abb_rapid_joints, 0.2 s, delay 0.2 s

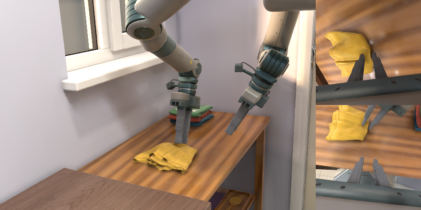R joints 20 25 -103 128 -16 -105 97, 255 -64 875, 50 0 -87, 0 -100 0, 29. L joints 63 -8 -123 75 -110 77 -91, 433 -43 817, 0 34 -94, -14 -93 -33, 24. Torso joints 942. Base. Camera -99 1024 1285, 48 -83 -27, -87 -49 -5
T_ROB_R: MoveAbsJ [19.6,25.0,-102.7,128.0,-16.3,-105.2,97.4], vmax, fine, tool0;
T_ROB_R: g_MoveTo 29.0;
T_ROB_L: MoveAbsJ [63.3,-8.3,-123.3,75.0,-109.7,77.0,-91.1], vmax, fine, tool0;
T_ROB_L: g_MoveTo 23.8;
Set_torso [942.2];
Set_base [0.0,0.0,0.0];

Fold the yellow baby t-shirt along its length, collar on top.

T_ROB_R: MoveAbsJ [20.5,20.2,-99.0,125.4,-10.3,-106.0,95.6], vmax, fine, tool0;
T_ROB_L: MoveAbsJ [66.0,-5.9,-121.4,80.6,-109.3,76.7,-88.9], vmax, fine, tool0;
T_ROB_L: g_MoveTo 26.8;
Set_base [0.1,0.0,0.0];
